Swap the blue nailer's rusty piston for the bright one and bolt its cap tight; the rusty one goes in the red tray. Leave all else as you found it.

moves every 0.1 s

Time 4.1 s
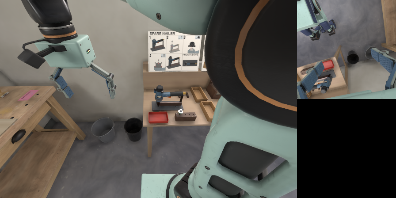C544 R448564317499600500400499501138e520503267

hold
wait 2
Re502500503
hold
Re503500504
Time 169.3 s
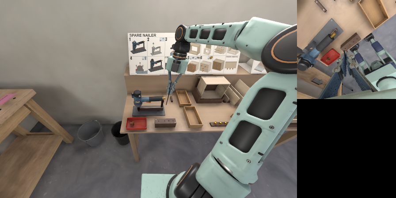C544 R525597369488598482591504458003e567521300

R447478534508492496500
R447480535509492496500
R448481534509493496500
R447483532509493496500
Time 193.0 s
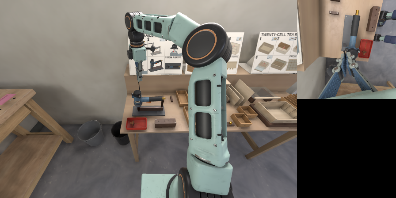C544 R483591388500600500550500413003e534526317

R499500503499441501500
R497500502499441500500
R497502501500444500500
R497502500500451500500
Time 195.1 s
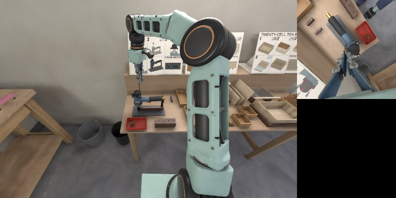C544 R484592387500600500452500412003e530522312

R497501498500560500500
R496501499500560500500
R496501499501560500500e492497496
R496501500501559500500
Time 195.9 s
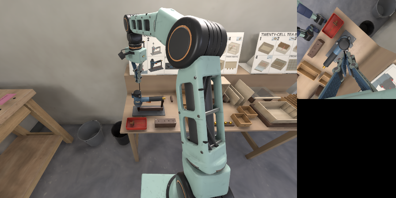C544 R481593387500600499417500556003e521520309

R498501503501560500500
R499501503501560500500
R499501503500560499500
R500501503501559499500
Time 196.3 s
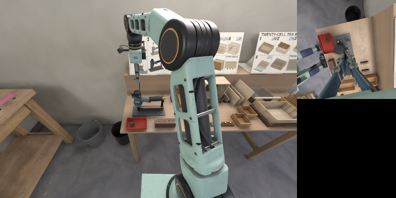C544 R481593388500600500504500600003e517520308

R501500503501555500500e495500499
R501496502500532500500
R500493500500503500500
R499494498500473500500
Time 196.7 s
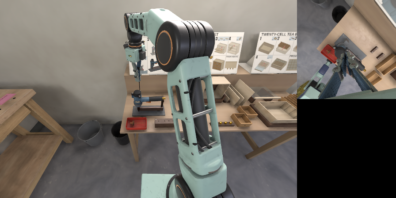C544 R481591388500600500548500588003e515520307

R500497497500451500500
R500500498500442500500
R500500497500440500500
R501500497499440500500
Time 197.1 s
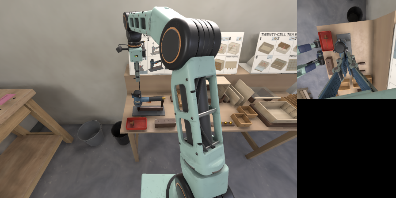C544 R480591388500600500482500598003e518519307

R502500497499440501500
R503501498499441501500e513500503
R503500498500440500500
R503500499500440500500
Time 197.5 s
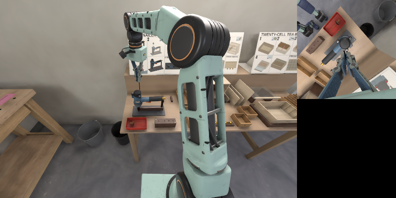C544 R482591386500600500407500537003e523519308

R502500500499440500500
R503500501499440500500
R503501501499440500500
R502500501500441500500e513504507
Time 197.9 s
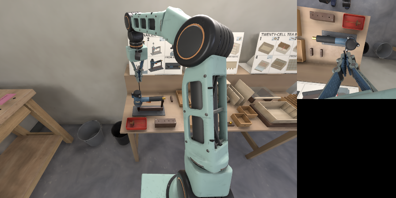C544 R483591386500600500408500460003e527520310

R502500502500441501500
R502500503499440501500
R501500503499440500500
R500501503500440500500
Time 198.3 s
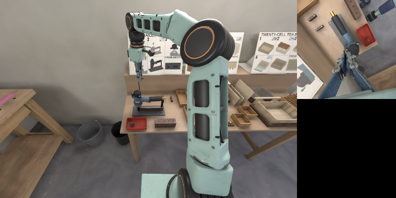C544 R483591387500600500484499401003e532523314

R500500503500440500500
R500500503500441500500
R498500503500440500500
R497500502500440500500e508511511
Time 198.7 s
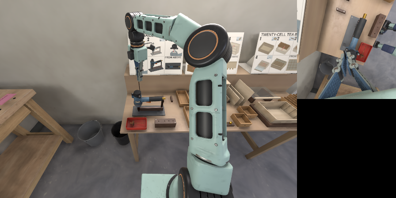C544 R483591389500600500558500419003e535526317

R497500502499441500500
R498502501499445500500
R498502500499451501500
R499504500500470500500
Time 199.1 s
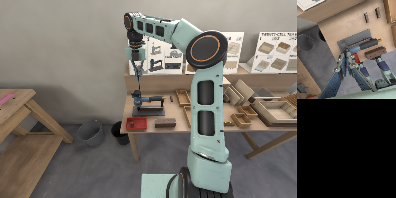C544 R482591389500600500600500498003e538530321

R500506501500489500500
hold
R499504500
hold
hold
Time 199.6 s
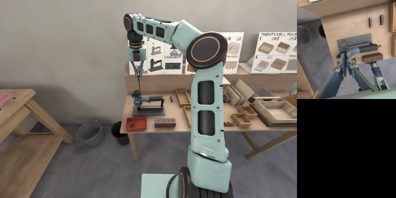C544 R482592389500600500600500508003e538531322

R499501500
R499498500
hold
R500499500
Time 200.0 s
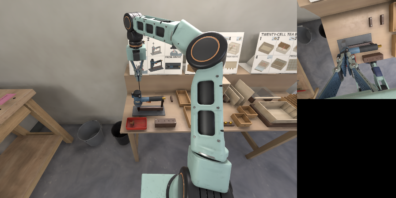C544 R482591389500600500600500508003e538531322

R500503500
R500505500
R500504500
hold
hold
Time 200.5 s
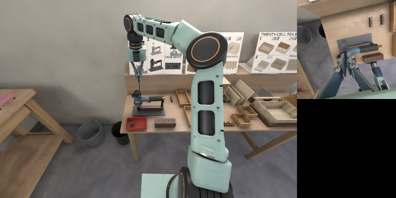C544 R482592389500600500600500508003e538531322

R501501500500525500500
R502501499501549500500
R502501499501559500500
R502501498500559500500e495492493
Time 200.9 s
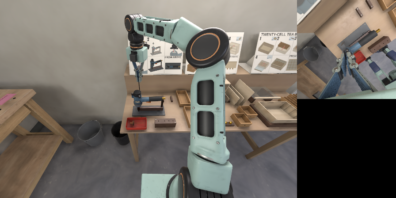C544 R482592389500600501592500462003e536528319

R501501498500559500500
R501501497500560500500
R500501497500560500500
R499501497500559500500
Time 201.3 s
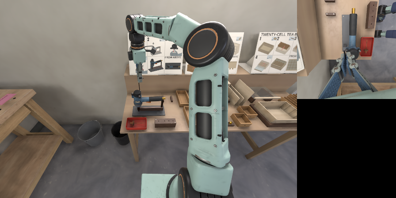C544 R484593388500600500518500402003e533524315

R498501497500560500500
R498501497500559500500
R497501498500559500500e492496495
R497501498500560500500
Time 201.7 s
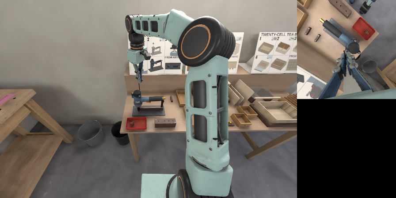C544 R483593387500600500443500418003e529521312

R496501499500560500500
R496501499501560500500
R496501500501560500500
R497501501501559501500
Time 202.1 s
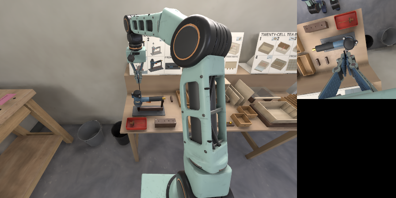C544 R482593386501600500400501505003e524520309

R497501501500559501500
R497501502500559500500
R497501502501559500500e493500499
R498501502501559500500
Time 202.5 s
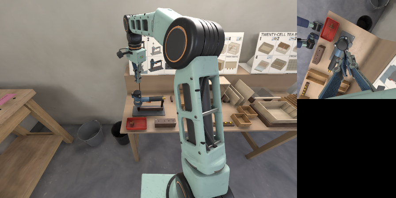C544 R481593387500600500441500580003e520520308

R499501503501560500500
R499501503500559500500
R499501503500560500500
R500500503501555500500
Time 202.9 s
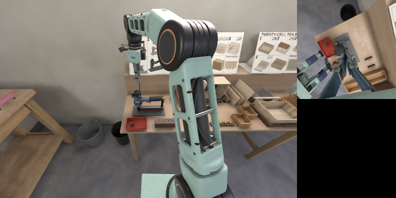C544 R481593388500600500525500597003e516520308

R500497502500532500500
R499493500500503500500
R499493499500472501500
R500496497501451501500
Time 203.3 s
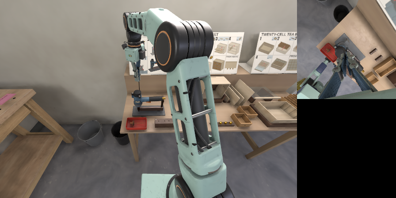C544 R480591388500600500535500594003e515520308

R501500497500442501500
R501501497499440500500
R501500498499441500500e512500504
R502500498500441500500
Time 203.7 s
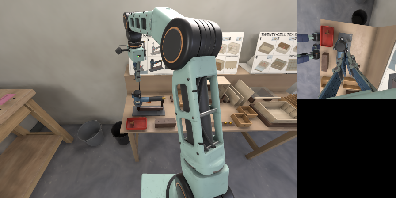C544 R481591387500600500450500587003e520520308

R503500498500441500500
R502500498499440500500
R502500499499440500500
R503501500499441501500
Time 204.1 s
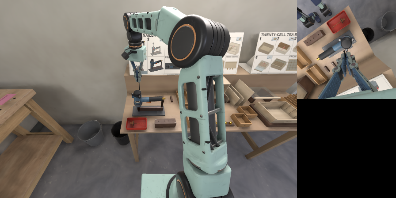C544 R481591386500600500404500527003e524520309

R503501500499439501500
R503500501500440500500
R503500502500440500500e512504506
R502500502500441500500
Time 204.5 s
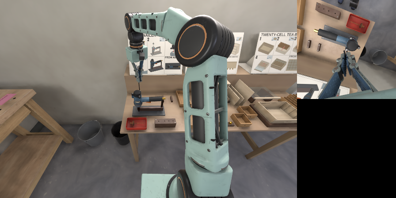C544 R483591387500600500426500433003e528521311

R502500503499440500500
R501500503499440500500
R500501503500441500500
R500500503500441501500e511508508
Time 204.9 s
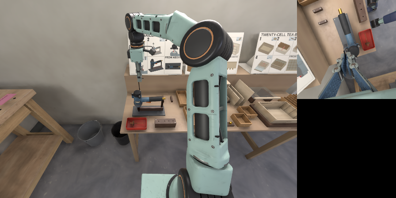C544 R483591388500600500495500400003e532524314

R499500502500439501500
R499500503499440500500
R498500502499440500500
R497501502500440500500
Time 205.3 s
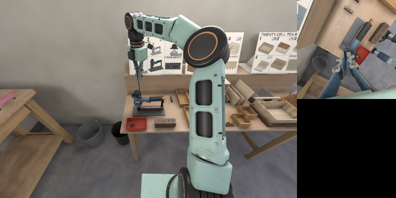C544 R483591389500600500582500443003e535527319

R498502501500445500500
R497502500500452500500e507509508
R498504500500470501500
R500505500
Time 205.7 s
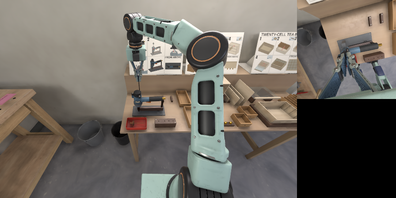C544 R482592389500600500600500504003e538531321

R500504500
R499504500499500499500
hold
R500504500
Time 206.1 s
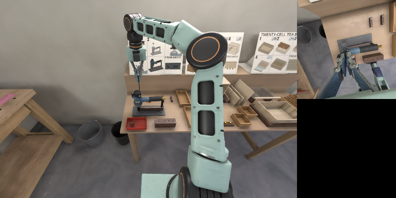C544 R482592389500600500600500508003e538531322

hold
R501501500
R501498500
hold
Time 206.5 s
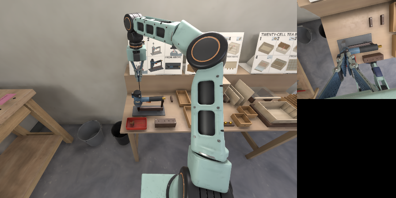C544 R482592389500600500600500508003e538531322

R499500499
R499503500
R500505500
hold
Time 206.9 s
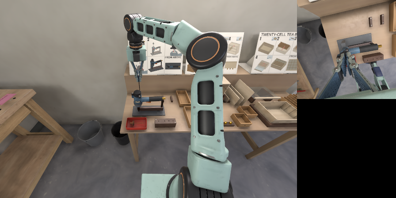C544 R482592389500600500600500508003e538531322

hold
R501501500500522500500
R502501499500544500500
R502501499501552500500
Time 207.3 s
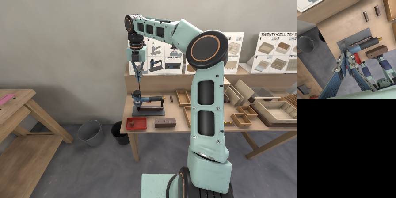C544 R482593389499600500597500476003e537529320

R502501498500553499500
R502501498500553499500
R501501498500552500500
R501501497500552500500e495494494
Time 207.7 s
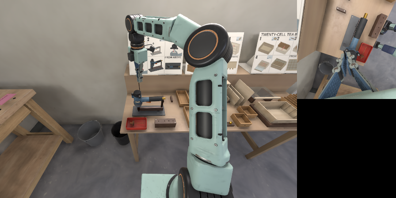C544 R483593388500600500551500414003e534525316

R500501497500553500500
R499501497500553500500
R499501497500553500500
R498501498500553500500
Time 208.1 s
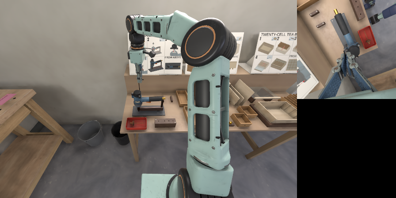C544 R483593387500600501474501403003e531522313

R498501498500553500500
R497501498500553500500
R497501499500551500500
R498501499500542500500
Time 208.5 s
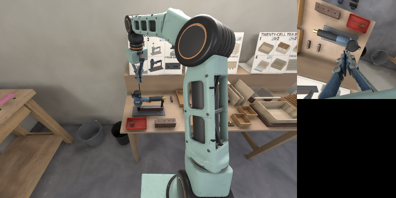C544 R483593386500600500419500442003e527520310

R498501500500532500500e498500500
R499501500500528500500
R499501500500527501500
R499501500500526500500
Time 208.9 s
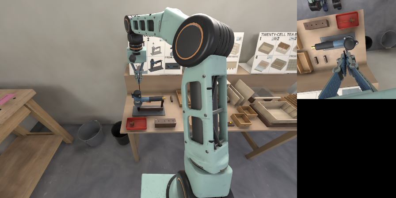C544 R482593386500600501400500492003e525519309

R499501501499526500500
R499501501499527500500
R499501501500527500500
R499501501500527500500
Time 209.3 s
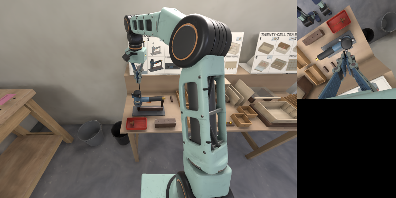C544 R481593386500600501404500530003e523519308

R499501501500526500500
R499501501499520500500
R499501501499514500500
R500501500499511500500
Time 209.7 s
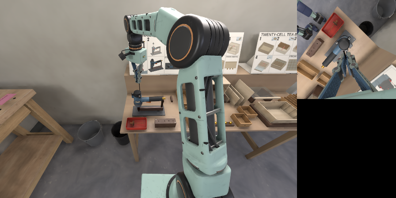C544 R481593387499600501417499555003e522519308

R500501500499510500500
R500501500499511499500
R500501501499511499500
R500501501499511500500
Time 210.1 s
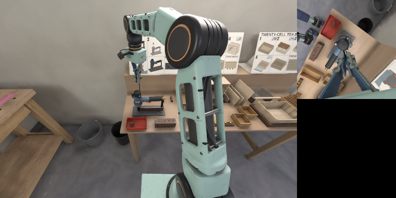C544 R481593387500600501425499566003e521519308

R500501501499510500500
R500501500499510500500
R500501500499511500500
R500501500499511500500
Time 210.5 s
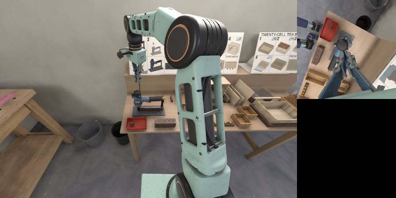C544 R481593387499600501433499575003e521519307

R500501501499511500500
R500501501499511500500
R500501501499511500500
R500501501499511500500
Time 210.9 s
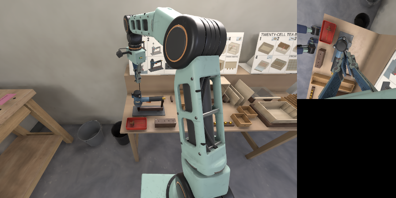C544 R481593387499600501444499583003e520519307

R500501501499511500500
R500501501499511500500
R500501501499511500500
R500501501499511500500
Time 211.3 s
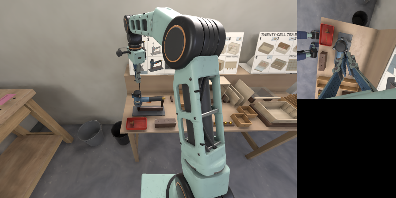C544 R481593387499600501453499588003e519519307

R500500500500499500500
hold
hold
R500500501
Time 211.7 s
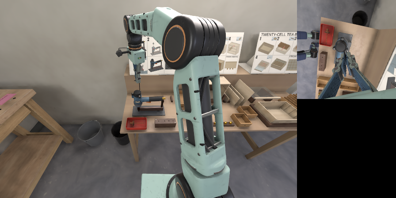C544 R481593387500600501454499589003e519519307

hold
hold
R500501500500495500500
R500501500499488500500
R500497501499490500500
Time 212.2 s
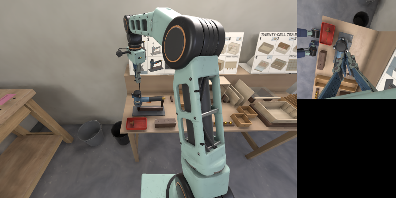C544 R481593387500600501449499586003e519519308

R500492501500494500500
R500486500500480500500
R501482498500458500500
R502487498500446500500
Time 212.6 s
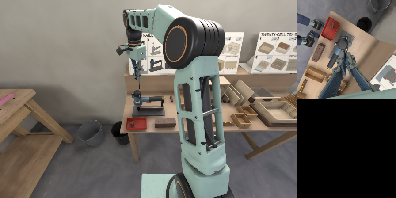C544 R481588387500600500421500562003e520519308

R501495497499443500500
R498500496499443500500
R496500496499442500500
R495500496500443500500
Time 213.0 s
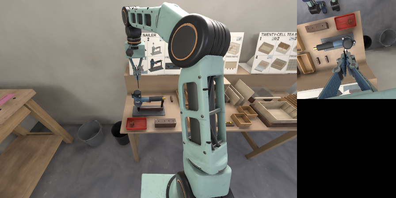C544 R480586385500600500402500481003e523519308

R493500496500443500500e509502504
R492501495499443500500
R491500495499443500500
R490500496499443501500
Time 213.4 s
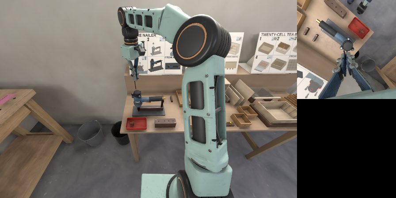C544 R477586383500600500450500413003e526521310

R491500496500443501500
R492500497500444500500
R492500498500443500500
R492500500499443500500
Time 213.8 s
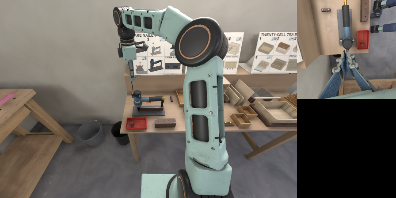C544 R474586382500600500523500403003e528522313

R494501500499443500500
R496502500500443501500e508508510
R497503501500444501500e509509510
R499505501500463500500
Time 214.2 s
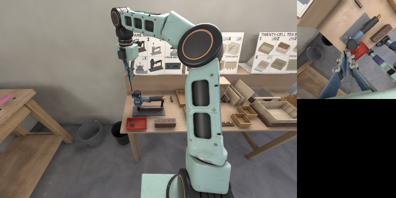C544 R471587382500600500588500453003e530526317

R499505500500485500500
R500503500
R500501500
R500501500500500500500
